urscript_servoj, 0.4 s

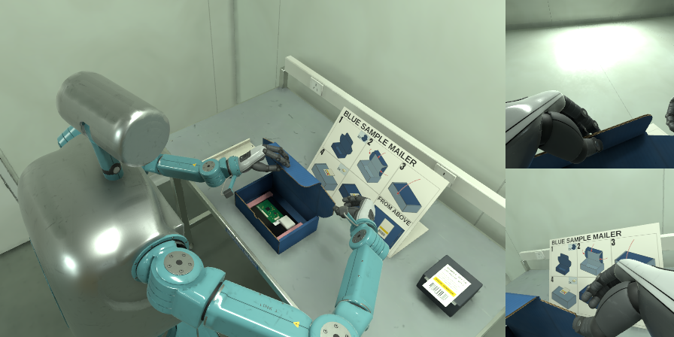R joints 78 61 -83 92 118 -24 25, 580 -208 216, 1 82 -58, 100 -1 0, 24, tips 15 27 124, 21 66 125, 4 66 125. L joints 34 26 -56 111 -62 -30 106, 535 -8 242, 74 -59 -34, -41 1 -91, 0, tips 16 -40 124, 24 -51 125, 5 -54 125. Torso joints 313. Base. Camera -35 -616 1093, 41 55 -72, 80 -59 0
servoj([1.3689, 1.0712, -1.4444, 1.6084, 2.0556, -0.4201, 0.4363]) # right
rq_move(192) # right
set_thumb([0.015, 0.027, 0.124]) # right
set_index([0.021, 0.066, 0.125]) # right
set_middle([0.004, 0.066, 0.125]) # right
servoj([0.5953, 0.4534, -0.9726, 1.9342, -1.0871, -0.5312, 1.8563]) # left
rq_move(255) # left
set_thumb([0.016, -0.040, 0.124]) # left
set_index([0.024, -0.051, 0.125]) # left
set_middle([0.005, -0.054, 0.125]) # left
set_torso([0.313])
set_base([0.000, 0.000, 0.0000])

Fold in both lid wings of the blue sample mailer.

servoj([1.3681, 1.0700, -1.4429, 1.6055, 2.0578, -0.4219, 0.4338]) # right
servoj([0.5818, 0.4530, -0.9740, 1.9273, -1.0987, -0.5269, 1.8646]) # left
set_thumb([0.016, -0.039, 0.124]) # left
set_index([0.024, -0.052, 0.125]) # left
set_middle([0.005, -0.055, 0.125]) # left
